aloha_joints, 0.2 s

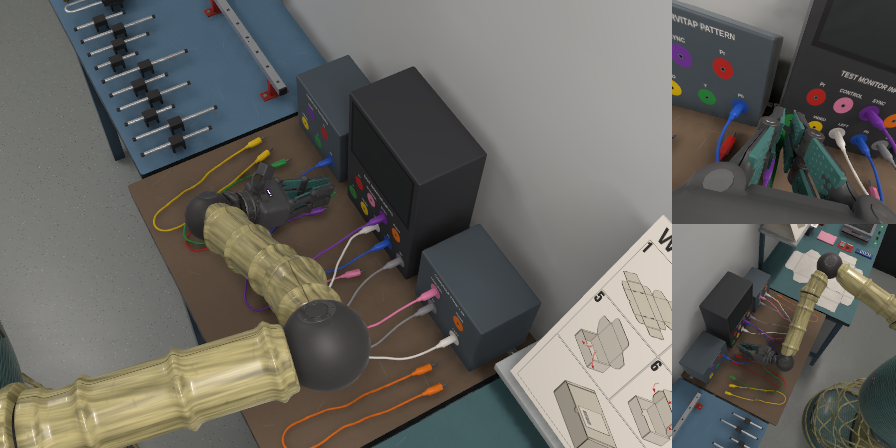R joints 96 17 58 113 12 86 120, 791 71 68, 95 -1 -30, -1 -100 0, 11. Torso joints 616. Camera 367 -743 1333, 27 48 -83, 87 -49 0
[1.682, 0.297, 1.020, 1.967, 0.213, 1.507, 2.098, 0.10, 0.616]

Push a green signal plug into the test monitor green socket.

[1.685, 0.320, 1.012, 1.961, 0.204, 1.481, 2.094, 0.00, 0.615]
